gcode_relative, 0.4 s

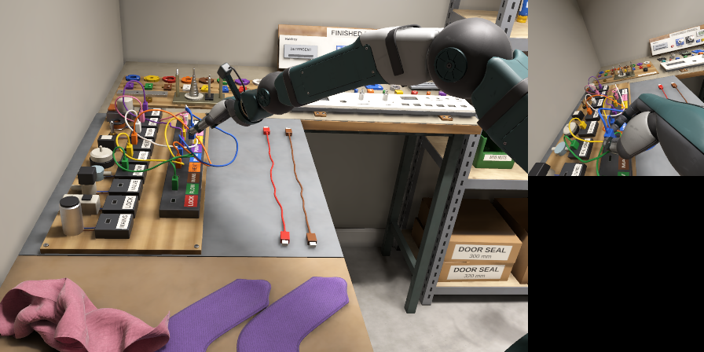R 849 191 155, 43 67 -60, 75 -64 -17, 5, tips 16 33 124, 16 61 126, 7 45 63. Base. Camera -46 619 608, 72 -49 -49, -53 -85 6

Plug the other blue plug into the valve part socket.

G91 G1 X17.3 Y82.9 Z-41.4 A-2.7 B-8.9 C7.6 S0.0
